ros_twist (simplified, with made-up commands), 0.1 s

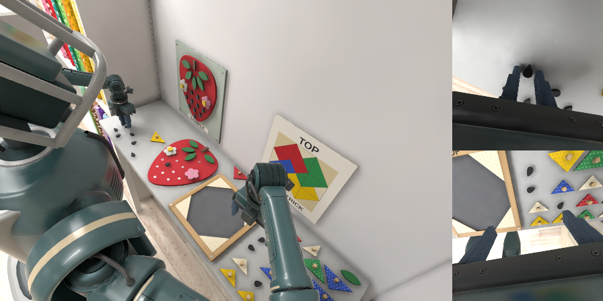R 369 -288 169, 1 0 -100, 8 -100 0, 110. L 344 485 22, 0 0 -100, 38 -92 0, 24. Base. Camera 79 -434 742, 52 49 -70, 75 -66 9

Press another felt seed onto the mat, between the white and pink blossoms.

right_twist: {linear: {x: 0.000, y: 0.000, z: 0.000}, angular: {x: 0.00, y: 0.00, z: 0.00}}
right_gripper: {position: 0.110}
left_twist: {linear: {x: -0.002, y: 0.001, z: -0.019}, angular: {x: 0.00, y: 0.00, z: 0.00}}
left_gripper: {position: 0.023}
cmd_vel: {linear: {x: 0.000, y: 0.000}, angular: {z: 0.00}}
